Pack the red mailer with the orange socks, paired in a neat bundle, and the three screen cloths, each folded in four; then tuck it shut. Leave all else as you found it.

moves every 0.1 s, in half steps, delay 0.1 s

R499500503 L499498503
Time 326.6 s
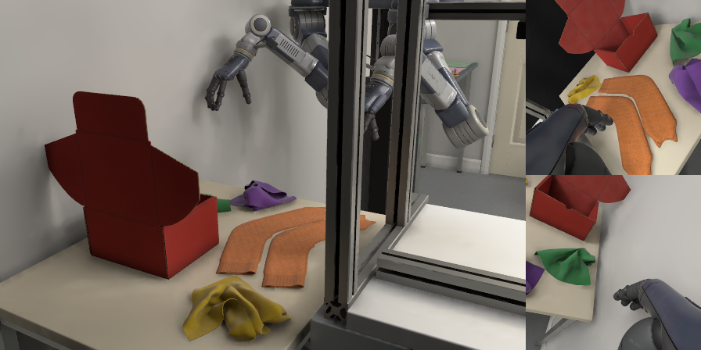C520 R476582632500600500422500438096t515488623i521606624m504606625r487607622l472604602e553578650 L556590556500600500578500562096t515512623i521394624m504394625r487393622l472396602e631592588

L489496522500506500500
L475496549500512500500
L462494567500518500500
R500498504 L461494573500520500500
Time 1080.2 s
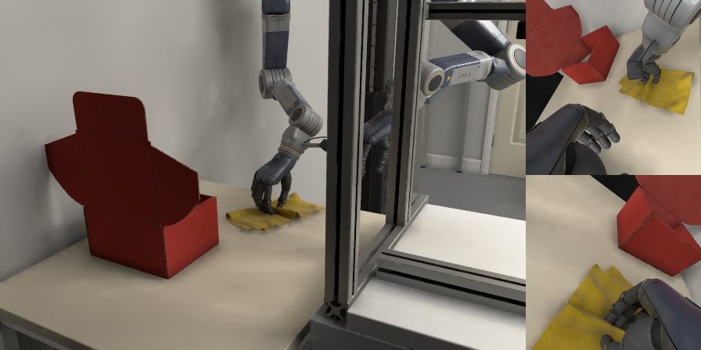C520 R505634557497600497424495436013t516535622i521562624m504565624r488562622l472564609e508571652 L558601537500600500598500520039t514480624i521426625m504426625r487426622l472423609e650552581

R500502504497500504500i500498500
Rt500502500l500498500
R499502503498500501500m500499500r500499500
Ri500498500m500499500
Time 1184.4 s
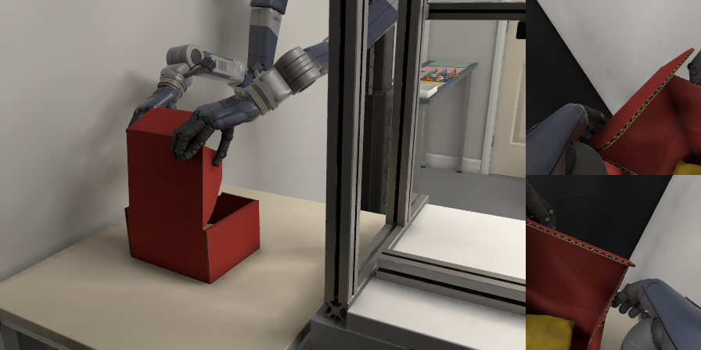C520 R444582525510594466437479425074t515502624i521592625m504592625r487592621l473592608e493568625 L470575486460592500583536542064t514489626i521412627m504407625r488407621l473409609e544541565

R508506509498498497500 L508504514492500507500t501494501i500501500r500497500e502512520
R508508509498498497500 L511504515492502507500t501494501m500499500r500497500
R508508509497498499500 L511506515494502506500
R508508509497498499500i501499500 L510508513493502508500
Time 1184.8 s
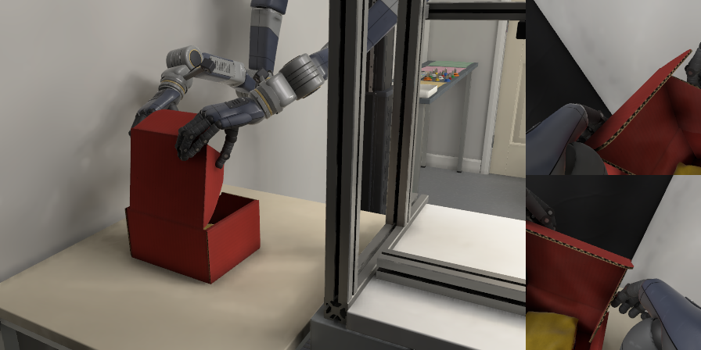C520 R445584527513593465438480424074t515502624i521592625m504592625r487592621l473592608e494569627 L472576489456590495582542539063t514488626i520411627m504408625r488407622l473409608e545544570

R508508509 L510508513493502508500i500501501
R508510509 L512508514493502508500
R508510509 L512510514493502508500t501497500i500502501
R509512511499498498500 L512512514493502508500i500503500
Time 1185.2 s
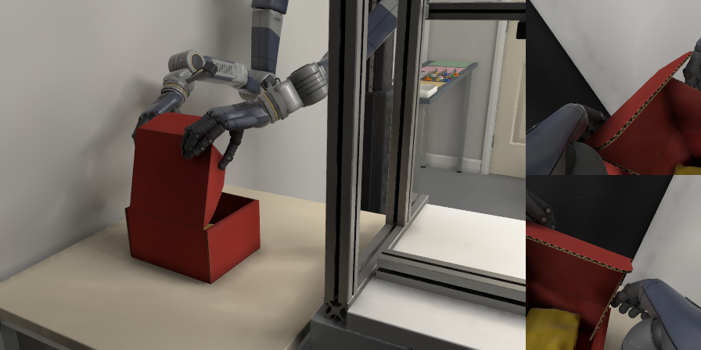C520 R446586529513592464438479424074t515502624i521592625m504592625r487592621l473592608e496570629 L473577491451587492580549536064t514487626i520410627m504407625r488406622l473409608e548548574

R509512511 L512510514494502510500t501511499i501494499m500501500r500503500l500499500
R508510509 L512510514492502511500t501506499i500496499m500503500
R508508507i500499500 L511510512493502508500t501502500i500498500
R507506505 L507506508496502505500t501497500i500501500
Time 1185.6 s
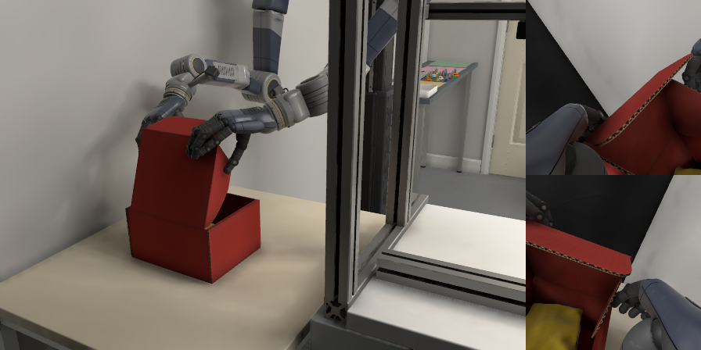C520 R447588531514592463439479424074t515502624i521592625m504592625r487592621l473592608e498570632 L475579494445583488576556532071t514494626i521406626m504408625r488408622l473408608e551553578

Lt501499500m500501500r500502500l500501500
Lt501502500i500500499
Lt501504500
Lt501504499i500499500r500501500l499499500
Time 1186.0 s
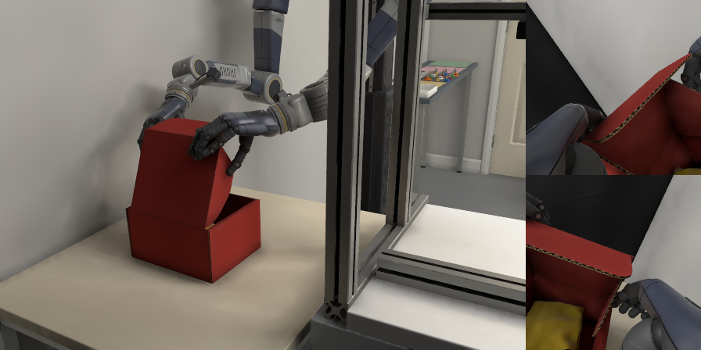C520 R448589532514592463439479424074t515502624i521591625m504592625r487592621l473592608e499570632 L476580495443581487576558531070t514493626i521406626m504410625r488410622l473411609e552554578

Lt501503499
Lt501503499i500499500m500499500
Ri500500501 Lr500501500
Lm499500500
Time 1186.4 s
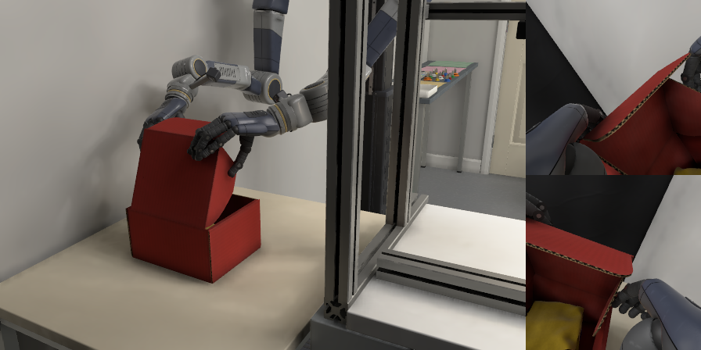C520 R448589532514592463439479424074t515502624i521591625m504592625r487592621l473592608e499570632 L476580494443581487576558531076t514498625i520404626m504410625r488411622l473410609e552554578

hold
Ri501500500 Lm500501500
R503504505 L506502506497500502500t501500500m501500500
R505508509 L510506510493502504500t500501500
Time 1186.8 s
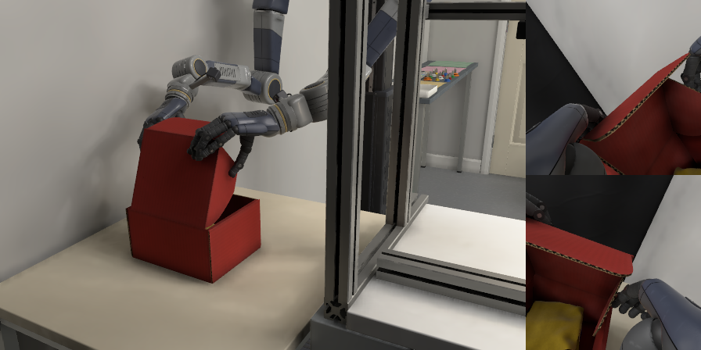C520 R448589532514592463439479424074t515502624i521592626m504592625r487592621l473592608e499570632 L476580495443581487576558530077t514499624i520404625m504410625r488412622l473410609e552554578

R506512510 L511508512493502504500t500500501m500499500
R506512510 L511510512493502504500t500499500i500501500m500501500l500501500
R504512511i501499499 L511510512493502504500t502500500i501500500m499500500r500496500l500497499
R504512511 L511510512493502504500t502492501i500504501m500502500r499500500l500499500
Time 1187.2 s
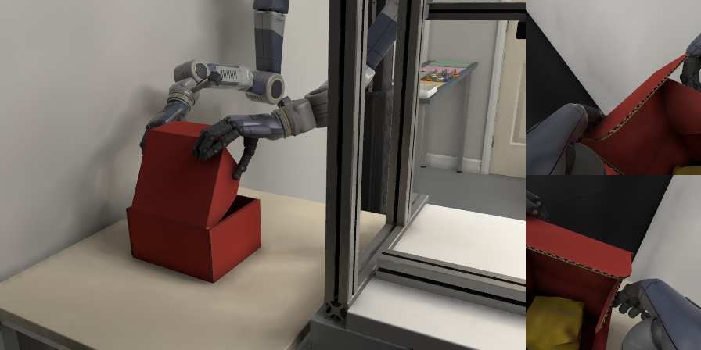C520 R449592534514592463439479424075t515502624i521592626m504592625r487592621l473592608e500571634 L477582497441579483574562526077t513499625i520404625m504410625r488412622l473411609e554556581

R505512509 L509510511494502506500t502484500i500509501m500504499r500501500
R505512509i500499500 L510512510494502506500t502484500i500510501
R502512508499498498500 L510512510493502504500t501491500m500504500r500502500l500502501
R502512508 L509512508493504504500t500498500i500504500m500503500r500503500l500504501
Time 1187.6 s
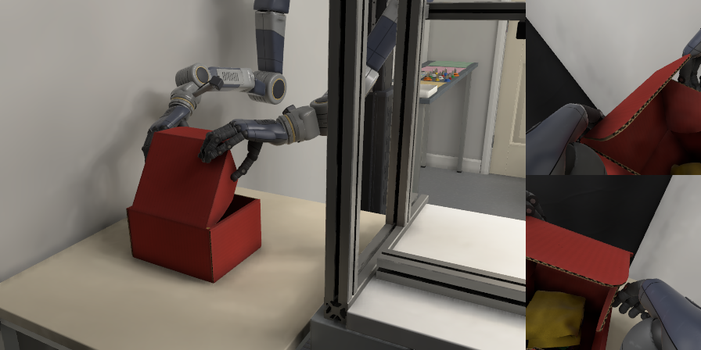C520 R449595536514592463439479424074t515502624i521592625m504592625r487592621l473592608e502571636 L479584499438576480573565522060t515487625i521410626m504414625r488412622l473409609e557558583

R502512508 L509512508495504503500t500501500i500501500m500500501r500501500l500501500
R504512507i500500501 L510512510495502503500m500499500
R502510508 L509510508496504500500t500502500i500499500m500498500r500498500l499495499
R499506510501502502500 L510510506496506497500t500499500i500501500m500500499r500501500l499496499
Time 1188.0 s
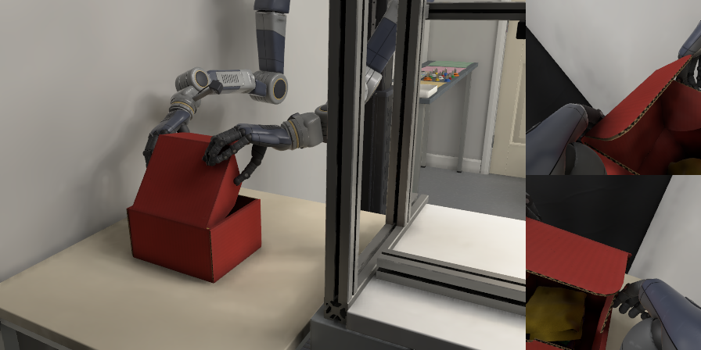C520 R449598537515592463439479423074t515502624i521591625m504592625r487592621l473592608e503571637 L480587501436574478572568517061t514488625i521409626m504414625r487413622l473414610e560560584

R495504512502502503500 L512508505495506496500t500501500i500501500m500499500r500499500l499496499
R495506512502502503500 L512508505497506495500t501502500i500499500m500498500r500498500l500497499
R495506512502502503500 L512508505497506495500t501512500i500494500m500490500r500490500l500492497
R497504511504502503500 L510508506497506495500t502515499i500494500
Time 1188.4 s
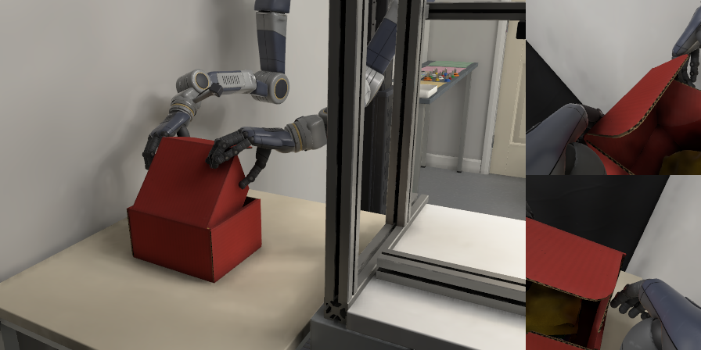C520 R448599539513592464439479424074t515502624i521591626m504592625r487592621l473592608e504572638 L482589501437575479575565512066t514490625i521405625m504413625r487411622l473409609e561561583

R498502508 L507504505t502515499i500494500m500493500
Lt501507499i501497500
Lt500500499
R503498501 Lt500497500
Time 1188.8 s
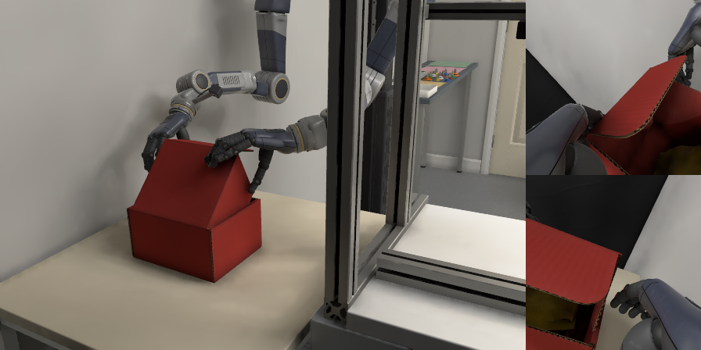C520 R447600541512593465438480424074t515502624i521591626m504592625r487592621l473592608e504572639 L483590502438576480576564510090t516505624i521396625m504404625r487403622l473403606e562561583

Li500501500
Li500501500
hold
R500496509500500504500 L503494501501502490500i500499499e488492495
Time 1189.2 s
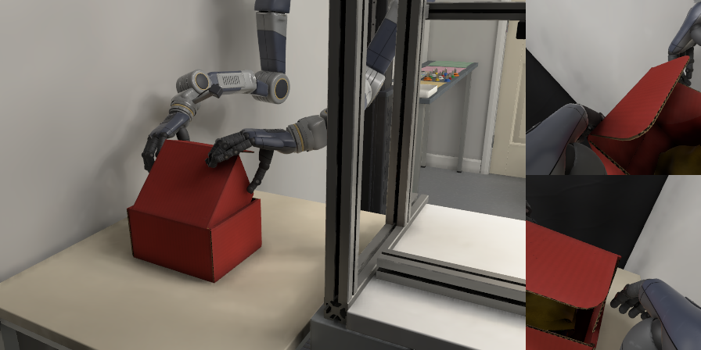C520 R447600540512593465438480424074t515502624i521591626m504592625r487592621l473592608e504572639 L483590502439576480576564510085t515503624i521401626m504404625r487403622l473403606e562561583

R501496518501500506500 L504490500504504479500i500497498
R499496523503500505500 L503486501504504475500i500496498
R500496525503500505500 L503486501505502472500i500495497
R503496526501498506500 L503484501506502474500i501495496
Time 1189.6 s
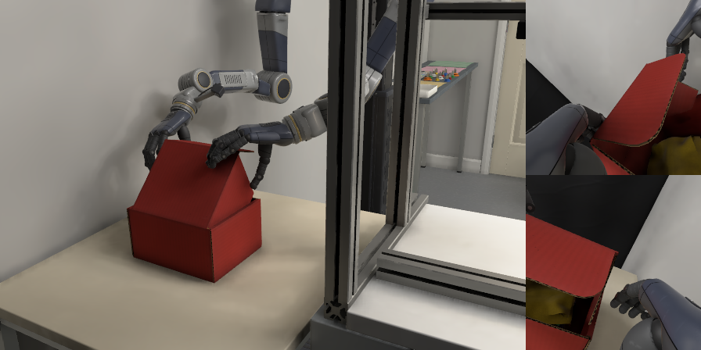C520 R447599544509594467439479424074t515502624i521591626m504592625r487592621l473592608e506572640 L484589502451585483585551510085t515503624i521402626m504404625r487403622l473403606e559559581

R506496527502498508500 L503486501506502474500i501494496
R510496531502498508500 L502486503506500474500i501494496
R512496534501496511500 L502486503504498475500i501496498
R517498539501494511500 L499486503504496475500
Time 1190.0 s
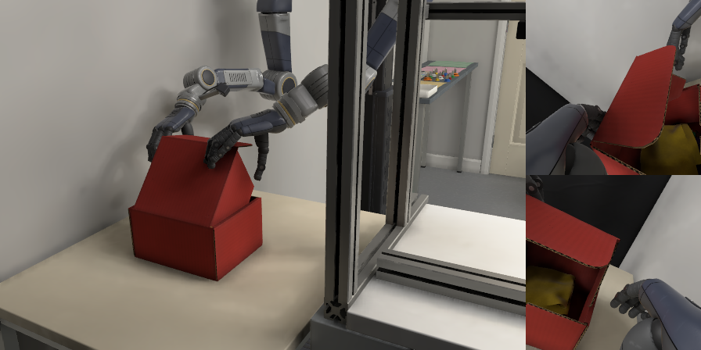C520 R448599550504595468442476423074t515502624i521591626m504592625r487592621l473592608e510572644 L485586502469594488594533512088t515503624i521395622m504404625r487403622l473403606e555556579

R521498541501494511500 L499488503507496475500i501501501
R521498541501494511500 L500488504507496475500i500503502
R521498541501494511500 L499488503505494476500
R523498540501494511500 L497490504505494476500i500505503
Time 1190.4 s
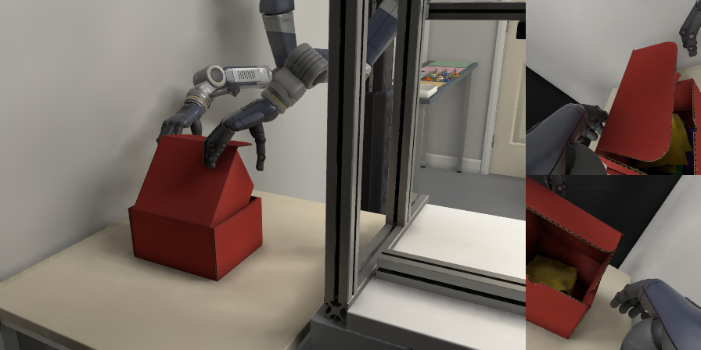C520 R451599559497595469447472420074t515502624i521591626m504592625r487592621l473592608e518571651 L485584502487599492598514516089t515503624i521394623m504404625r487403622l473403606e551552576

R524498539500494509500 L496490505507492475500i500506502
R523500537499494510500 L497492506507490475500i500506502
R522500536499494510500 L497492506507488475500i500506502
R524500535499494507500e535486522 L497490506508484477500i500505502
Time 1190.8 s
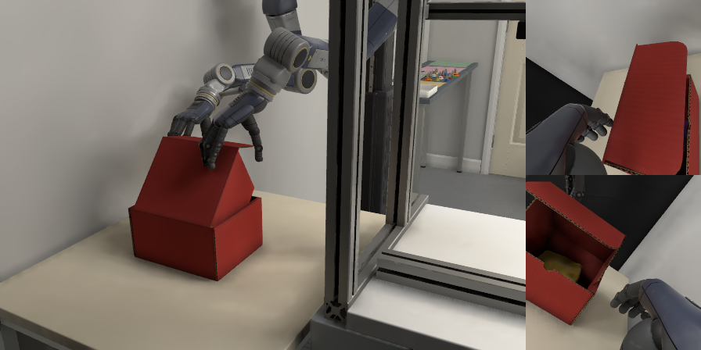C520 R456599567491594468453468418074t515502624i521591626m504592625r487592621l473592608e526568658 L485582503505600496597496523087t515503624i521397625m504404625r487403622l473403606e546547573

R525500532498494505500 L497490506508482477500
R524500530498494505500 L497492506507480480500i500505501
R523500528499496507500 L497492506506480483500e480470493
R522502527498496505500 L497494506507478487500
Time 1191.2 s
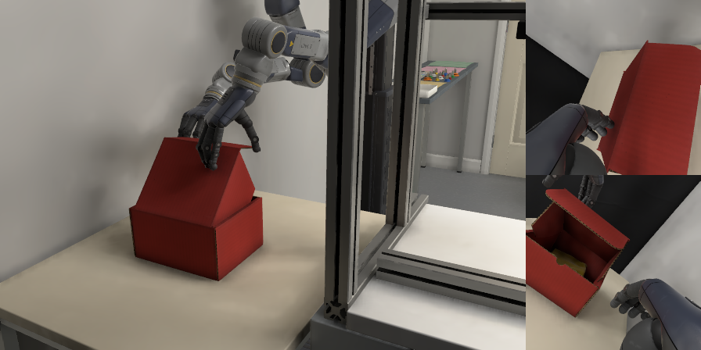C520 R460599574488594467458465416074t515502624i521591626m504592625r487592621l473592608e533565663 L484580505521598505591479536085t515503624i521401626m504404625r487403622l473403606e542541571

R518500524498496505500 L496496509505474493500
R514500517 L497498511504472495500i501500500
R510500513499498503500 L497498511503472498500
R507500508 L499500510504472500500i501499500
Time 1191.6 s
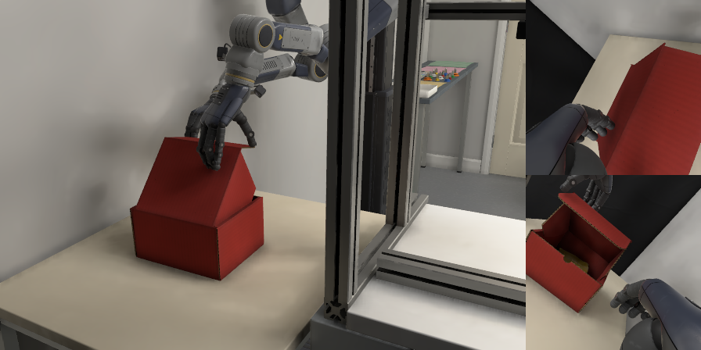C520 R463599578485593466461463416074t515502624i521591626m504592625r487592621l473592608e537561668 L483579507524596513581472552085t515503624i521402626m504404625r487403622l473403606e540537571

R505500504 L497500511503472501500i500499500
L497500511501472502500i500499500
L497502511500474504500i500499500
L499502510498474505500
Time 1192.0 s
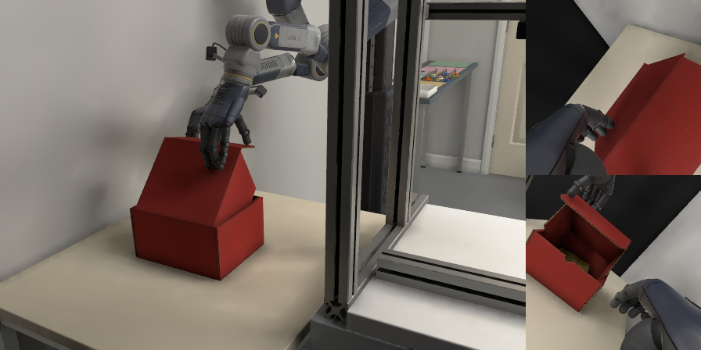C520 R464599579485593466462462415074t515502624i521591626m504592625r487592621l473592608e538561669 L481580509520596519568472568086t515503624i521400626m504404625r487403622l473403606e539538573

R503498501 L498502508498474505500
L498502508498476505500
L498502508498476505500
L501502506497484504500i500504499
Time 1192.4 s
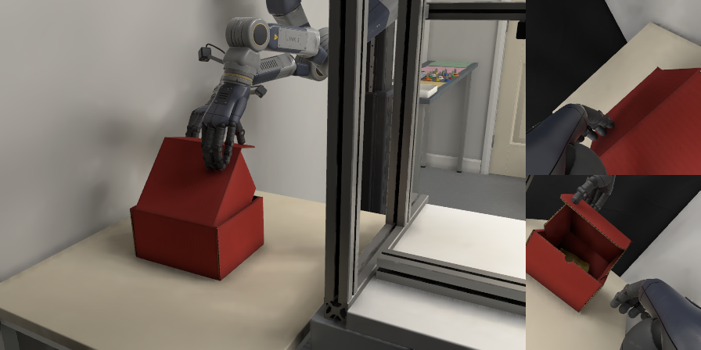C520 R464599579485593466462463415074t515502624i521591626m504592625r487592621l473592608e538561669 L480580511511597521555476580086t515503624i521399626m504403625r487403622l473403606e540540577

L502500503
Lt500498501i500502500r500501500l500501500
Lt500493501i500500501m500502501r500503500l500503501
Lt500491501i500501502m500503501
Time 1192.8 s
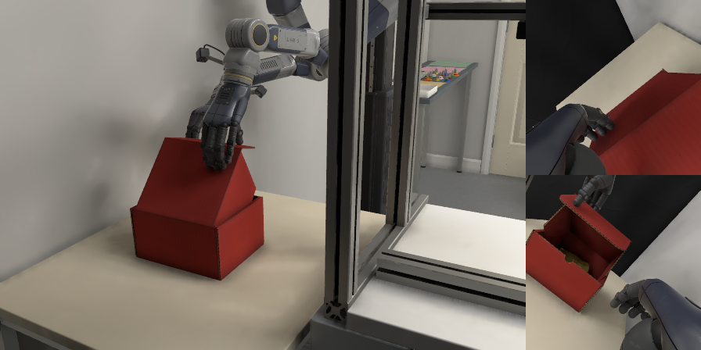C520 R464599579485593466462463415074t515502624i521591626m504592625r487592621l473592608e538561669 L480580511509597521551477583085t515503625i521402625m504403625r487404622l473404606e540541578

L504502503497500502500m500503500
L504504503493500504500r500501500
L505504504490500506500i500502500m500503500
L505502504491500508500i500502500r500501500
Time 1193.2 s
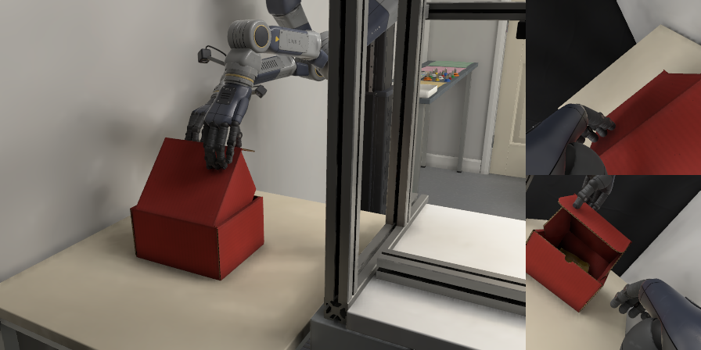C520 R464599579485593466462463415074t515502624i521591626m504592625r487592621l473592608e538561669 L480581511507598517552481584077t515496625i521403627m504405625r487406622l473406607e541542579

L505502504492500507500i500502500r500501500l500501501
L505504504491500505500t500498500i500502500m500502500r500502500
L505506504491500505500t500497500m500502500
L504504503491498505500m500502500e509512516
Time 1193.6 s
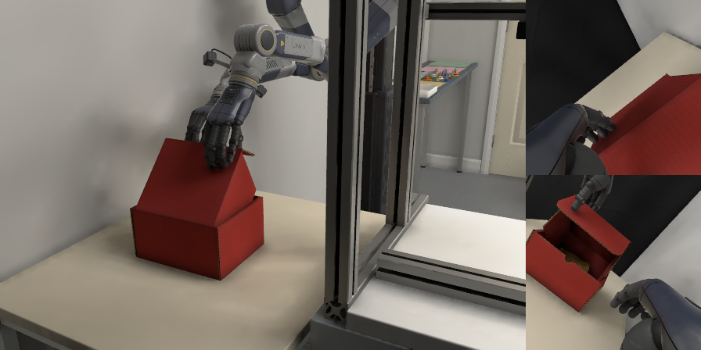C520 R464599579485593466462463415074t515502624i521591626m504592625r487592621l473592608e538561669 L480582511503599510552489585074t515495625i521405627m504406625r488408622l473406608e544547583

L503504505491498505500m500502500r500501500l500501500
L503506505491500505500t500498500i500502500m500503500r500501500
L504506503491500505500l500501501
L504504503492500507500t501498500r500501500
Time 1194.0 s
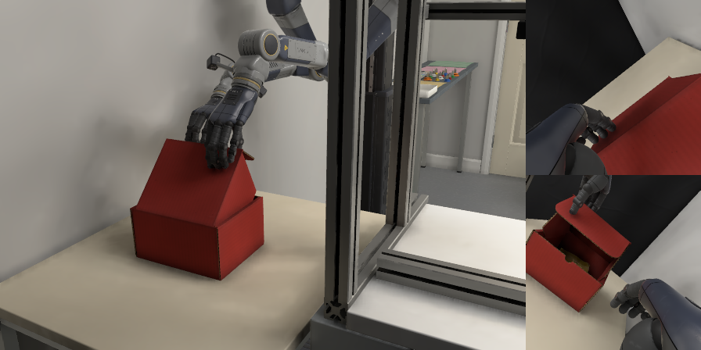C520 R464599579485593466462463415074t515502624i521591626m504592625r487592621l473592608e538561669 L480583512499600504552497585071t515493625i521406627m504408625r488409622l473408608e547550586

L504504503492498507500t501497500m500502500r500502500l500502501
L502506503491498505500
L502504503491500505500i500501500m500502500
L505506504491500505500t501498500i500502500m500503500r500501500
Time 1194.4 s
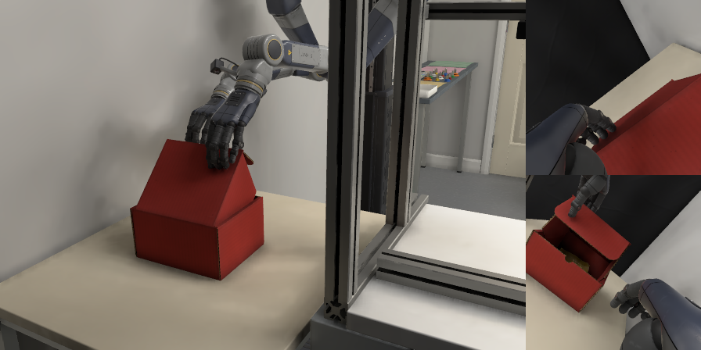C520 R464599579485593466462463415074t515502624i521591626m504592625r487592621l473592608e538561669 L480584512495600498551504586069t515492625i521407627m504409625r488411622l473409609e550553589

L502506503491498505500t501498500r500501500l500501500
L502506503491498505500t501497500
L502504503491500508500r500501500
L504506503491500508500t502496500i500501500m500502500r500502500l500501500
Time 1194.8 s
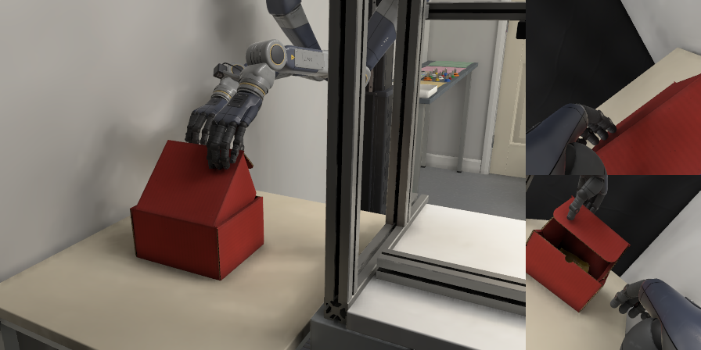C520 R464599579485593466462463415074t515502624i521591626m504592625r487592621l473592608e538561669 L480585512492599491551512585066t515491625i521409627m504411625r488412622l473411609e553556591

L502506503490500506500
L501506502491498505500t500496500i500502500m500502500r500502500l500502500
L501504502495498503500m500503500r500502500
Li500502500
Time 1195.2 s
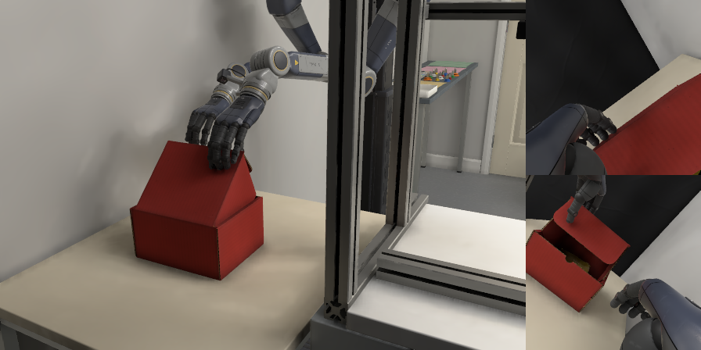C520 R464599579485593466462463415074t515502624i521591626m504592625r487592621l473592608e538561669 L480586512488598485549519585062t515489625i521410626m504412625r488414621l473412609e557559592

Lt501497500r500502500l499501500
Lt501498500
L503500501t501499500i500500499
Lt501500500
Lt501501500m500501500
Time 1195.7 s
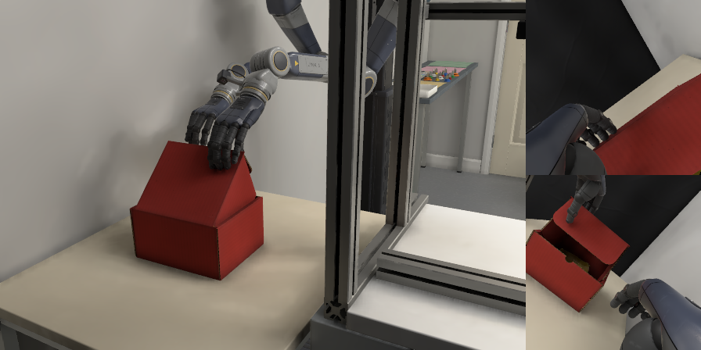C520 R464599579485593466462463415074t515502624i521591626m504592625r487592621l473592608e538561669 L480586512488598484549520585062t514489625i521411626m504412625r488415622l472414609e558559592

Li500499500
Lt501501500
Li500499500
L503500501498500501500
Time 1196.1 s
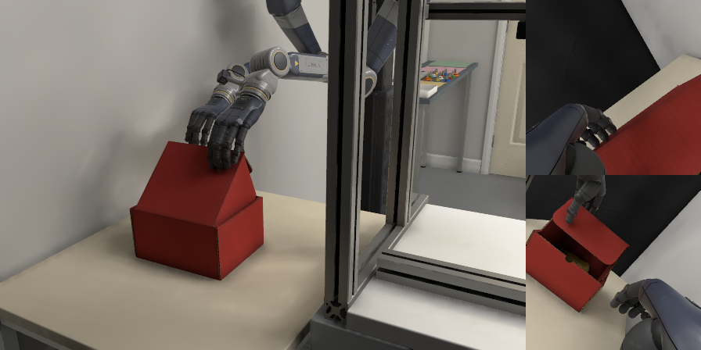C520 R464599579485593466462463415074t515502624i521591626m504592625r487592621l473592608e538561669 L480586512488598484549520585064t515490625i521410626m504412625r488415622l472414609e558559592

L503502501493500504500m500501500
L503504501488500507500t500501500i500502500r500498500l500498500
L505506502486500508500i500504500
L504506500485500511500i500504500m500499500r500499500l500499500
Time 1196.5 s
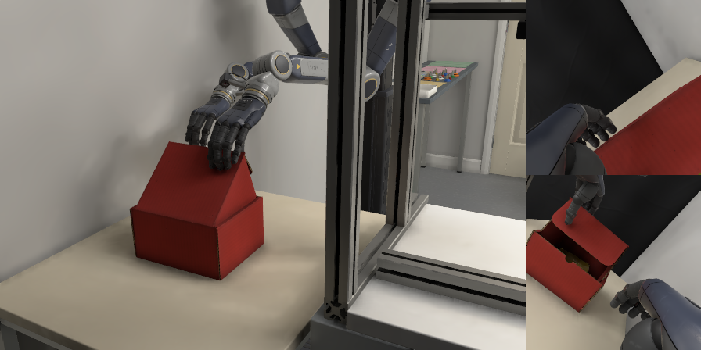C520 R464599579485593466462463415074t515502624i521591626m504592625r487592621l473592608e538561669 L480587512485597479549526583064t515491625i521411626m504413625r488415622l472412609e560561593

L503508501487500510500t500498500i500499500m500501500r500503500l500503500
L504506503490500506500t500493500i500501500m500502500
L504506503490500506500
L503506501490500506500t500493500i500503500m500503500r500502500l500501500
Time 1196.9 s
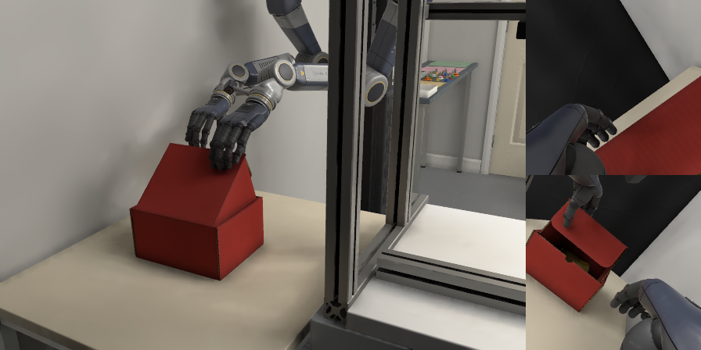C520 R464599579485593466462463415074t515502624i521591626m504592625r487592621l473592608e538561669 L480588512479593471547536581060t515489625i521413626m504414625r488417622l472415609e565563594

L501506502490500506500t501494500i500503500m500504500r500503500l500503500
L504506503490500506500i500503500r500504500
L504506503490500506500t501494499i500503500m500504499r500501500l500503500
L503506501490500506500i500503500m500504499r500501500l500502500
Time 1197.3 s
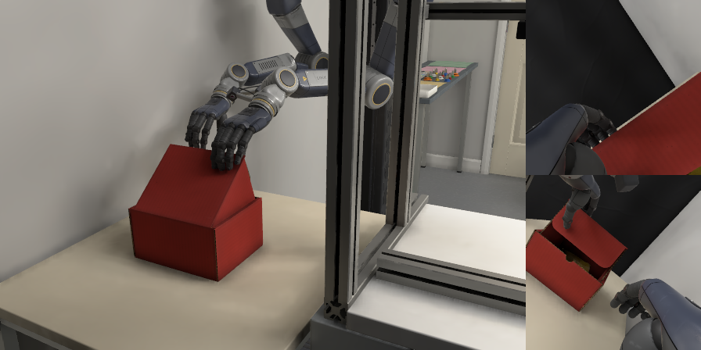C520 R464599579485593466462463415074t515502624i521591626m504592625r487592621l473592608e538561669 L480589512475590464546544577054t515485625i521416626m504416626r488418622l472418609e569565595

L504508503491500508500t500494499i500504499m500504499l500503500
L504508503491500508500t500496500i500503500l500502500
L504506503490500506500t500499500i500501500m500501500l500499500
L502504503491500505500t500501500i500499500m500499500r500499500
